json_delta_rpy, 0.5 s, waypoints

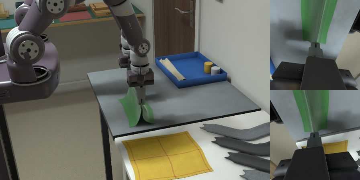R 441 -99 98, -1 1 -100, 100 0 -1, 2. L 442 93 97, -1 0 -100, -100 0 1, 2. Base. Camera 184 -1365 766, 16 89 -43, 98 -20 -5

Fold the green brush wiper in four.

{"right": {"position": {"x": -26.4, "y": -0.3, "z": 32.1}, "rotation": {"roll": -0.4, "pitch": 2.0, "yaw": 0.0}, "grip": 0.01}, "left": {"position": {"x": -26.3, "y": 0.6, "z": 32.3}, "rotation": {"roll": 0.1, "pitch": 2.0, "yaw": 0.0}, "grip": 0.01}, "base": {"forward": 0.0, "left": 0.1, "turn_left": 0.0}}
